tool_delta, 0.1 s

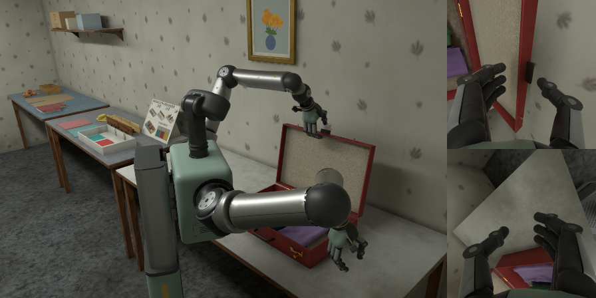R 368 788 976, 30 95 6, -94 31 -16, 43, tips 0 -31 145, 23 29 147, 0 29 147, -23 29 147. L 396 524 1531, 45 80 40, 62 -60 50, 54, tips 0 37 145, 23 -35 147, 0 -35 147, -23 -36 147. Base. Camera 949, -2 36 93, 100 6 0

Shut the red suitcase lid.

R500500500500500500501t500500500i500500500m500500500r500500500 L500507523503499500501t500501500i500500500m500500500r500500500 B500500500
